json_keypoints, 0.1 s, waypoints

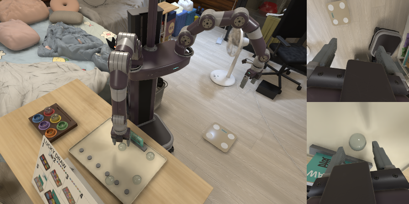R 364 -392 56, -1 0 -100, -55 -84 0, 65. L 399 503 192, 0 0 -100, 0 -100 0, 94. Base. Camera 933 -576 1023, -58 37 -73, 48 87 7
{"right": {"points": [364.8, -392.2, 176.3, 387.2, -356.6, 56.1, 340.4, -427.9, 56.5]}, "left": {"points": [399.0, 503.5, 312.2, 398.6, 446.4, 192.3, 398.7, 560.4, 192.2]}, "base": [0.0, 0.0, 0.000]}

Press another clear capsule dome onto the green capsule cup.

{"right": {"points": [367.5, -390.1, 174.3, 390.8, -354.0, 54.4, 344.2, -425.4, 54.2]}, "left": {"points": [398.5, 502.7, 312.9, 398.4, 445.6, 192.9, 398.4, 559.6, 192.8]}, "base": [-0.2, -0.1, 0.000]}
